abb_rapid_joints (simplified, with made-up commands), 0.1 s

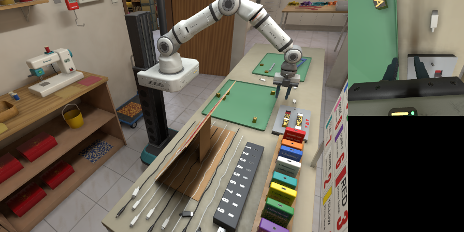R joints -6 54 77 -1 48 -90, 707 64 67, 1 -1 -100, 99 11 1, 34. Torso joints 573. Base. Camera 737 -964 642, -47 65 -59, 84 53 -9
MoveAbsJ [-5.8,54.0,77.4,-0.5,48.1,-90.1], v10, fine, tool0;
g_MoveTo 34.4;
Set_torso [572.5];
Set_base [0.0,0.0,0.0];

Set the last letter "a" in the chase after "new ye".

MoveAbsJ [-11.3,51.8,82.3,-0.6,45.5,-87.9], v400, fine, tool0;
Set_base [0.1,0.0,0.0];
